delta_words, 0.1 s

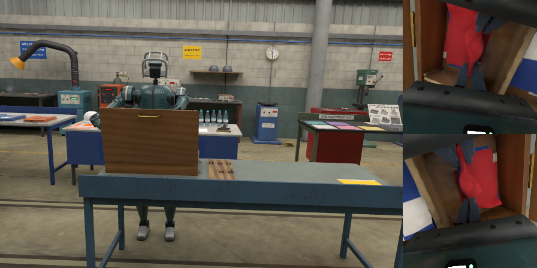R -545 621 2014, 14 94 -32, -1 -32 -95, 3. L -458 617 2008, -15 93 -33, 2 34 94, 12. Base. Camera 663, 1 20 98, 100 -3 0

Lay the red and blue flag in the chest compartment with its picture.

R right 1 down 13 away 12 tipaway 3 open 1 L down 13 away 11 tipaway 3 close 3 B500500500
